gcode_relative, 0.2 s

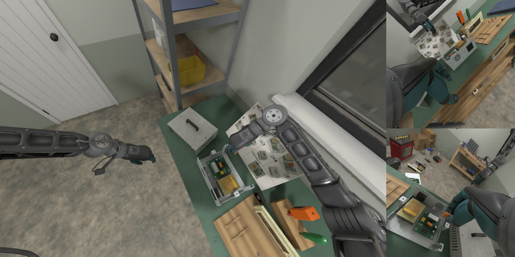R 478 -129 275, 2 1 -100, -57 82 0, 3, tips 15 38 124, 23 56 125, 6 57 125, -10 43 56. L 356 259 231, 0 0 -100, -34 94 0, 26, tips 15 -18 124, 15 -76 125, 7 -43 74, -10 -40 66. Base. Head 11 59. Camera 227 13 824, 51 10 -86, 20 -98 0

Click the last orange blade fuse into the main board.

T1 G91 G1 X1.3 Y-0.6 Z-42.2 A0.0 B0.0 C0.0 S0.0
